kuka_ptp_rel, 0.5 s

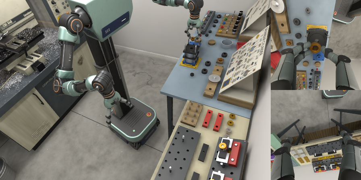R joints 7 41 118 46 -111 -70, 438 -361 1098, 12 2 -99, 0 100 2, 126, tips 0 -75 146, 12 74 147, -12 74 147. L joints -1 58 113 60 -100 32, 402 429 1080, 0 0 -100, -98 -21 0, 24, tips 0 21 145, 12 -21 146, -12 -19 146. Torso joints 892. Base. Camera 942 -633 1866, -52 43 -74, 74 65 -15

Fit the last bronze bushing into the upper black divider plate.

R: PTP_REL {A1 -0.01, A2 -0.06, A3 0.04, A4 -0.07, A5 -0.05, A6 0.00}
L: PTP_REL {A1 -4.40, A2 -6.15, A3 -5.89, A4 -7.45, A5 5.64, A6 -6.69}
L: GRIP(8.6)
L: SET_thumb({thumb_x 0.0, thumb_y 1.0, thumb_z 0.1})
L: SET_index({index_x 0.0, index_y -1.9, index_z 0.9})
L: SET_middle({middle_x 0.0, middle_y -2.3, middle_z 0.8})
